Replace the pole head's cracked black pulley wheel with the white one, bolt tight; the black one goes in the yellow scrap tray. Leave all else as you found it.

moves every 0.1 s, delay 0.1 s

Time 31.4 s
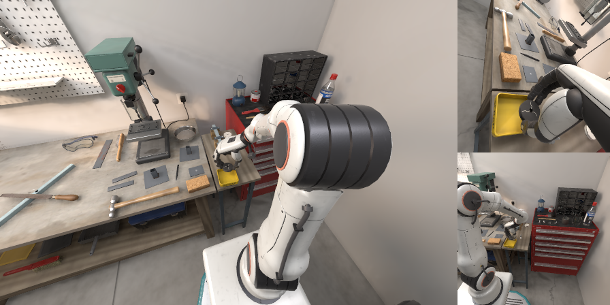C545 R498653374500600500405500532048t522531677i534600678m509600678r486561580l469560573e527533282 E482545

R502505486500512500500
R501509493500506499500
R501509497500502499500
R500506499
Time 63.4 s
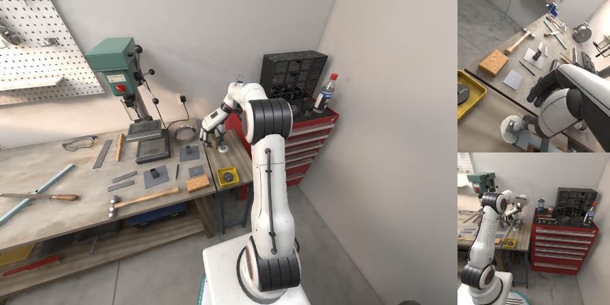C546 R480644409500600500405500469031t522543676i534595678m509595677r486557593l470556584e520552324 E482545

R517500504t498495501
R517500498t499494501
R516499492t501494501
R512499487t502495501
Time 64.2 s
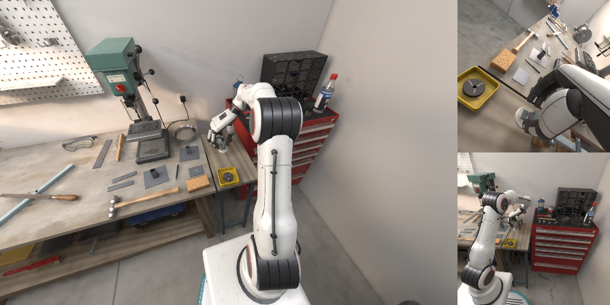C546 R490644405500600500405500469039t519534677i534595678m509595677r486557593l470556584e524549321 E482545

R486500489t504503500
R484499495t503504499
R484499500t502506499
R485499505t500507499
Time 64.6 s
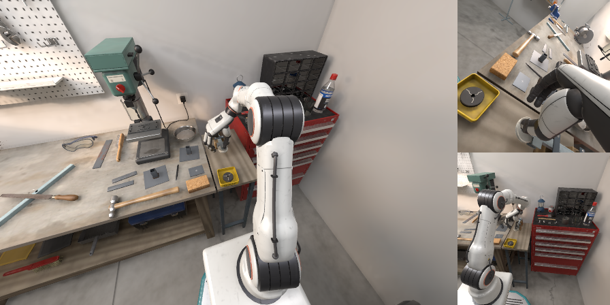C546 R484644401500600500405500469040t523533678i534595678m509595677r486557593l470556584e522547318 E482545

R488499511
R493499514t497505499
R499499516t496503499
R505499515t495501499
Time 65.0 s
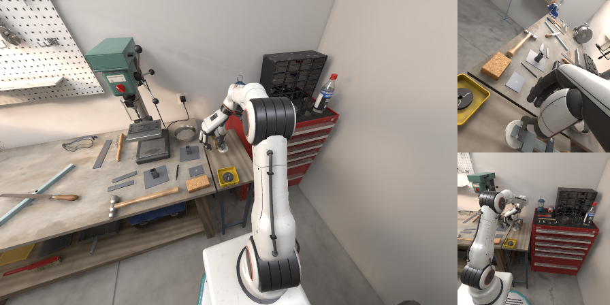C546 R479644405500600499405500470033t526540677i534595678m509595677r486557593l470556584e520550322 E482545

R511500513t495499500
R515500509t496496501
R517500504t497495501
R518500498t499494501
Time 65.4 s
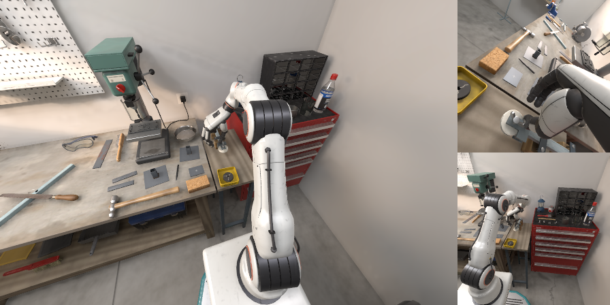C546 R483644411500600500405500469030t520543675i534595678m509595677r486557593l470556584e521553326 E482545

R516499492t500494501
R512499488t502494501
R508499484
R502499483t503497501
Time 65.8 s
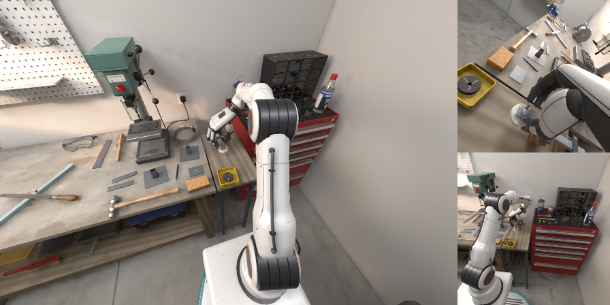C546 R489644408500600500405500469036t518537676i534595678m509595677r486557593l470556584e524551324 E482545

R496499483t504499501
R490499485t504501500
R486500489t504503500
R484500494t503505499
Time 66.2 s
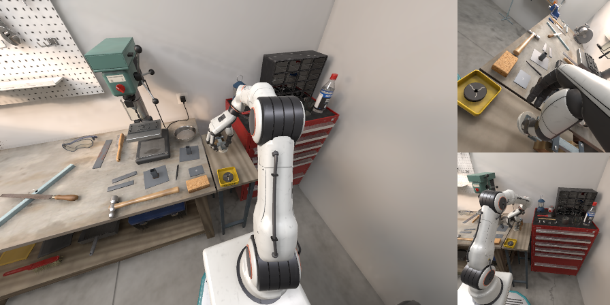C546 R488644402500600500405500469041t520533677i534595678m509595677r486557593l470556584e523547318 E482545

R484499500t502506499
R485499506t501507499
R488499511t499507499
R493499514t497506499
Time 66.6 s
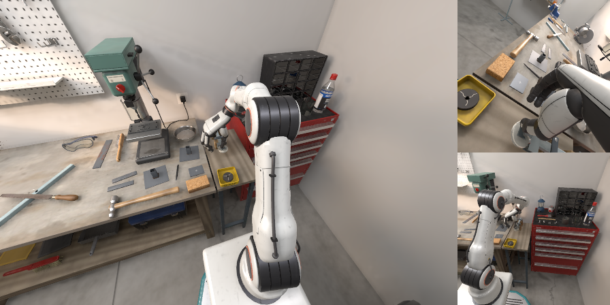C546 R481644402500600500405500470038t525535677i534595678m509595677r486557593l470556584e521548319 E482545

R498499516
R505499515t495501500
R511500513t495499500
R515500509t496496500
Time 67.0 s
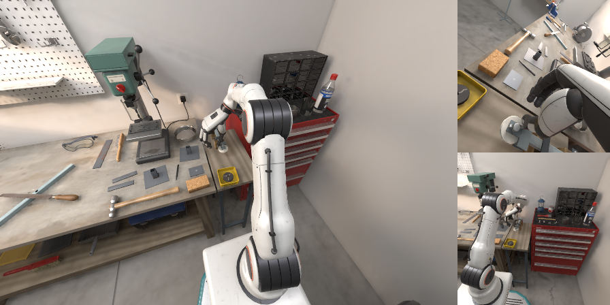C546 R480644408500600499405500469030t524543676i534595678m509595677r486557593l470556584e520552324 E482545

R517500504t497495501
R518499498t498493501
R516499492t500493501
R512499488
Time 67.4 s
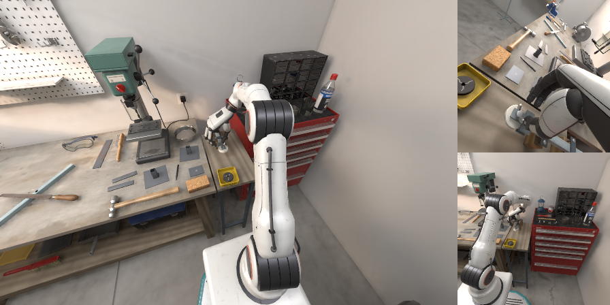C546 R486644411500600500405500469032t518541676i534595678m509595677r486557593l470556584e523553326 E482545

R508500484t503496501
R502500482
R496499483t504499501
R490499486t504501500
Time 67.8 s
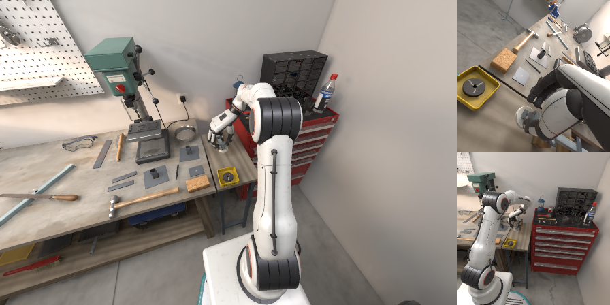C546 R490645405500600500405500469039t519535677i534595678m509595677r486557593l470556584e524549321 E482545

R486499489t504503500
R484499494
R484499500t502506499
R485499506t501507499
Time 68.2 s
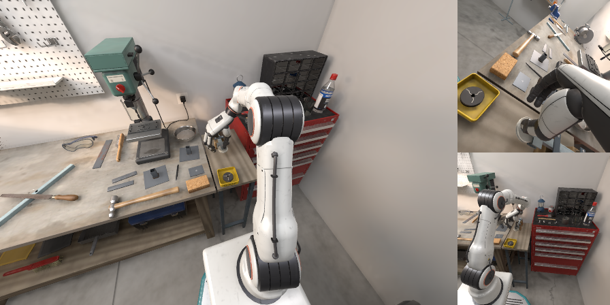C546 R484645401500600500405500469041t523533678i534595678m509595677r486557593l470556584e522547318 E482545

R488499510t499507498
R493499514t497506499
R499499516
R505500515t495501500
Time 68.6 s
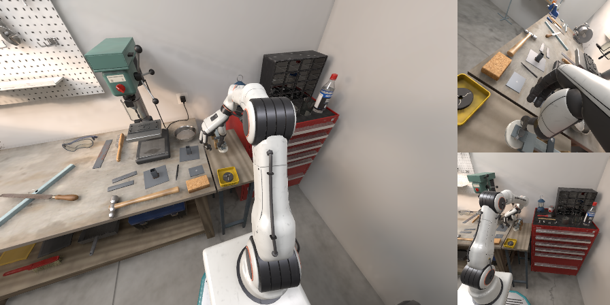C546 R479645405500600499405500470033t526540676i534595678m509595677r486557593l470556584e520550322 E482545

R510500513t495498500
R514499509t495496500
R517500504t497494501
R518500498t499493501
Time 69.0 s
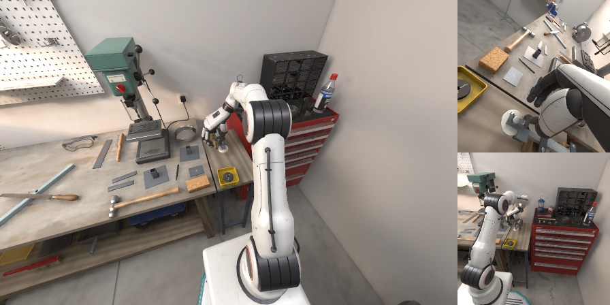C546 R483645411500600500405500469030t520544675i534595678m509595677r486557593l470556584e521553326 E482545

R517500493t500493501
R513499488
R508499484t502496501
R503499484t503498501
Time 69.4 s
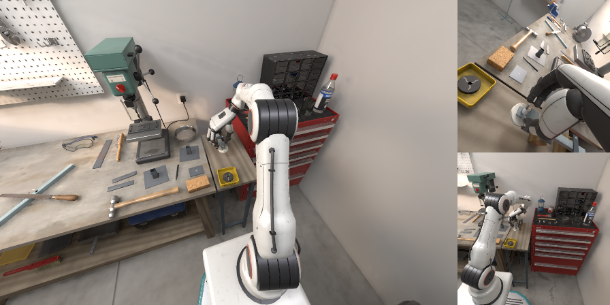C546 R489645408500600500405500469037t518537676i534595678m509595677r486557593l470556584e524551324 E482545

R500499488t504500501
R498499492t504502500
Rt504504500
hold
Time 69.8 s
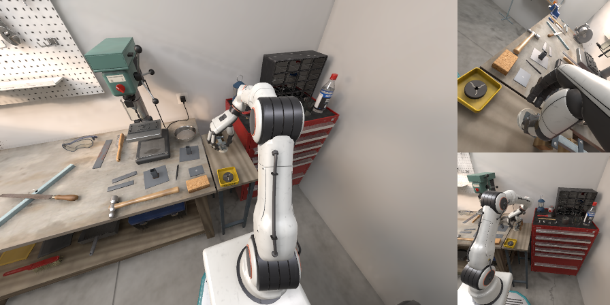C546 R490645403500600500405500469040t520533677i534595678m509595677r486557593l470556584e524548320 E482545

Rt502504499
Rt502504499
Rt501505499
R500499499
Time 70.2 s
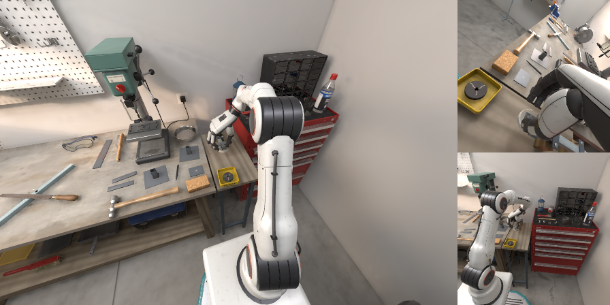C546 R490645403500600500405500469038t522536677i534595678m509595677r486557593l470556584e524548320 E482545

hold
hold
Rt500504499
R498499497
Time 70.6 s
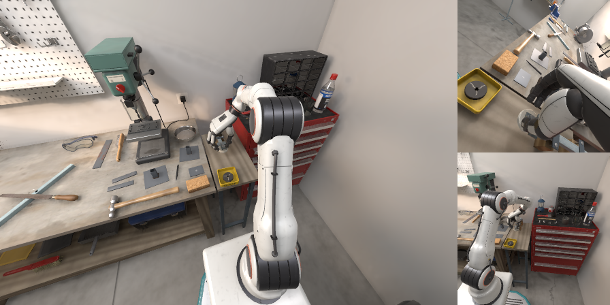C546 R490645403500600500405500469037t522537677i534595678m509595677r486557593l470556584e524548320 E482545

R497499495t500504499
R496499495t500505499
R495499496
R494499496t501507499
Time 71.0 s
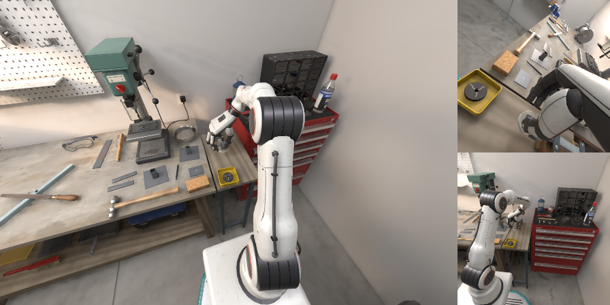C546 R489645402500600500405500469038t521535677i534595678m509595677r486557593l470556584e524548319 E482545

R493499496
R492500497t501510498
R492500497t501512498
R492500496t501515498
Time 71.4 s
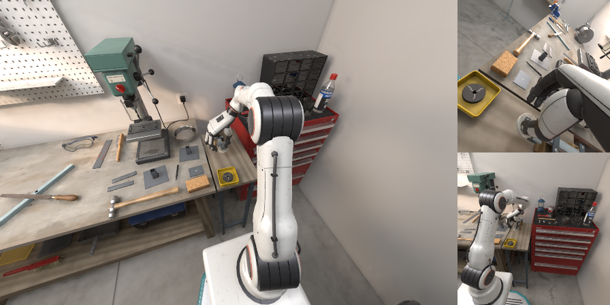C546 R487645402501600500405501469043t522530677i534595678m509595677r486557593l470556584e523547319 E482545

R491500496t501517497
R490500496t501519497
R489500496t500522496
R489500496t499524496
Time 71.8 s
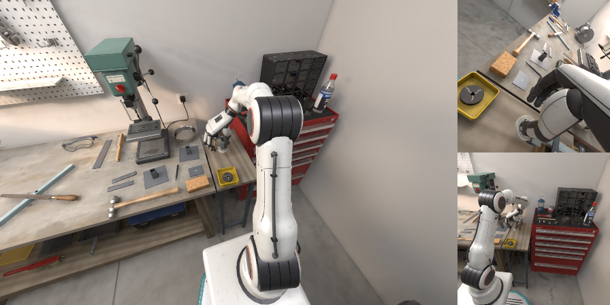C546 R485645401501600500405501470046t523527678i534595678m509595677r486557593l470556584e522547318 E482545

R488500496t499527495
R487500496t498529494
R487500495t498533493
Rt498536492
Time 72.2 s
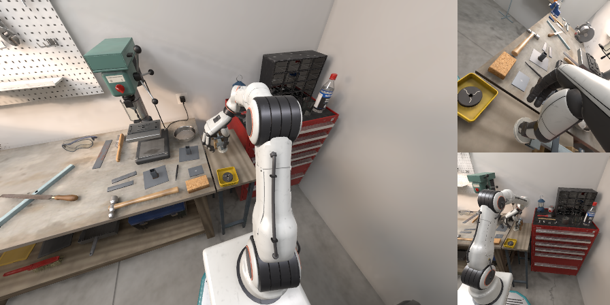C546 R483645401502600501405502470049t523524678i534595678m509595677r486557593l470556584e521547318 E482545

R489500496t498540491
Rt498542490
Rt497544489
R491500497t497541489i500506500m500506500
R497500498t497536490i500512500m500512500
R504499500t496529491i500516500m500516500
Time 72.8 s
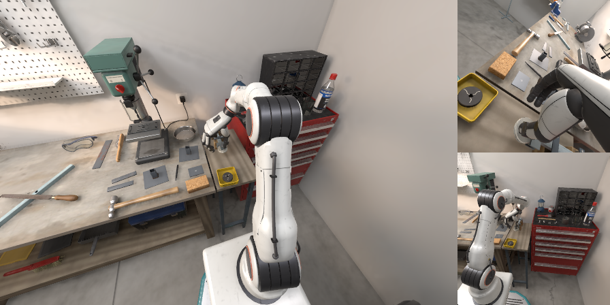C546 R483645401502600501405502470050t523525678i534596678m509596677r486557593l470556584e521547318 E482545

R507497501t496525492
R508490501t497519494
R505476500t497512496
R504465496t499505498
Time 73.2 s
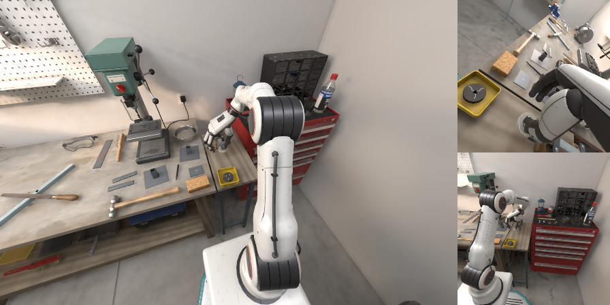C546 R488644402500600500405500470051t519540673i534612678m509612678r486557593l470556584e523547318 E482545

R510461488t501483504
R515459480t503476505
R519460475t503479504
R519465476
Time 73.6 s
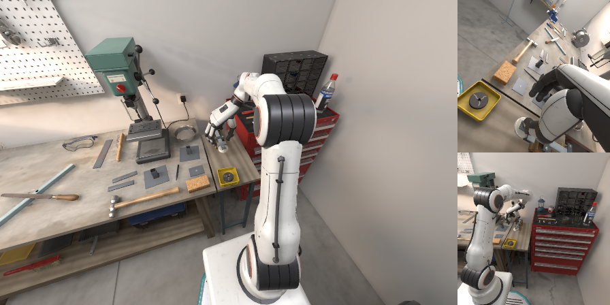C546 R492628397500600501405500469059t520532675i534612678m509612678r486557593l470556584e525542310 E482545

R511480485
hold
hold
Rt500499500
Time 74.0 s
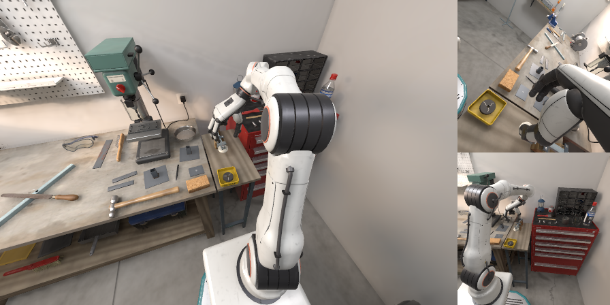C545 R497618391500600501405500469069t521522676i534612678m509612678r486557593l470556584e527539303 E482545

hold
hold
R501499499
hold
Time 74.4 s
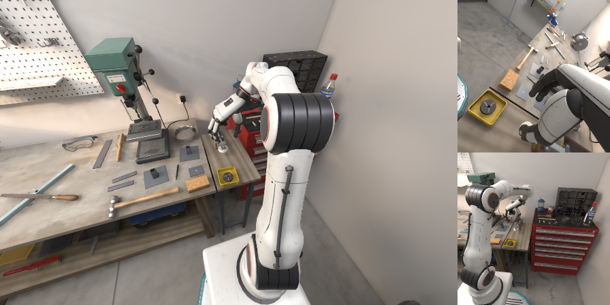C546 R497618391500600500405500469070t521521676i534612678m509612678r486557593l470556584e526539304 E482545

hold
hold
hold
hold
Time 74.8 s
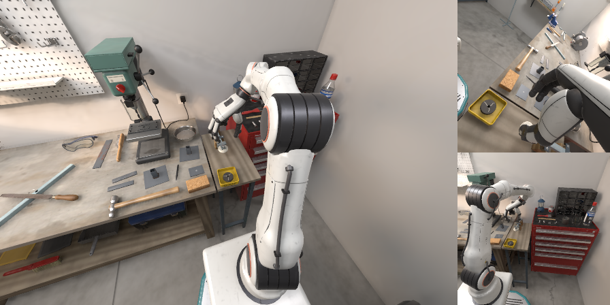C546 R497618391500600500405500469070t521521676i534612678m509612678r486557593l470556584e527539304 E482545

hold
hold
hold
hold
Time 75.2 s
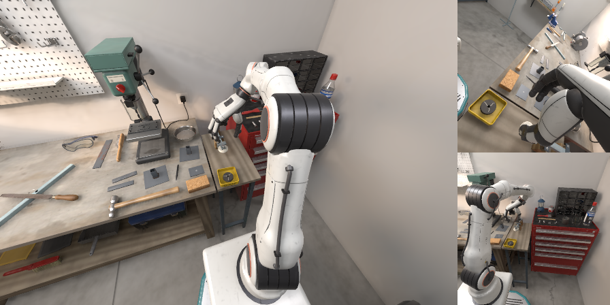C546 R497618391500600500405500469070t521521676i534612678m509612678r486557593l470556584e527539304 E482545

done
